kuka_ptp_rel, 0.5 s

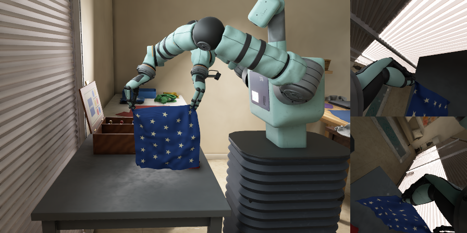R joints 128 51 -98 130 86 -38 41, 361 40 278, 25 0 -97, 8 100 2, 0, tips 11 34 105, 17 39 104, 2 39 105. L joints 123 29 -103 78 119 -106 153, 586 41 279, 5 -1 -100, -67 -74 -3, 0, tips 12 -38 104, 18 -42 105, 4 -37 105. Torso joints 217. Base. Camera 520 1014 478, -9 -97 -24, -100 8 3

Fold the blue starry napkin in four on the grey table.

R: PTP_REL {A1 -1.93, A2 -7.73, A3 -0.87, A4 -3.82, A5 -2.71, A6 -2.30, A7 5.38}
L: PTP_REL {A1 -3.72, A2 5.15, A3 0.53, A4 4.48, A5 -3.37, A6 4.74, A7 -1.17}
L: GRIP(0.3)
